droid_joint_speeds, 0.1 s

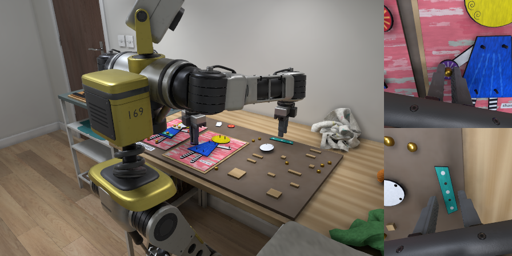R joints 83 14 -99 47 92 -77 -68, 587 -140 54, 0 0 -100, 98 19 0, 33. L joints 86 35 -112 124 73 -73 82, 311 105 38, 1 0 -100, -18 -98 0, 12. Torso joints 391. Base. Camera -427 -668 555, 63 67 -40, 72 -70 -3

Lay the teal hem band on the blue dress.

[-0.13, -0.04, 0.00, -0.08, -0.06, 0.11, -0.02, 0.70, 0.06, 0.02, 0.05, 0.07, 0.06, -0.05, 0.01, 1.00, 0.001, 0.000, 0.000, 0.00]
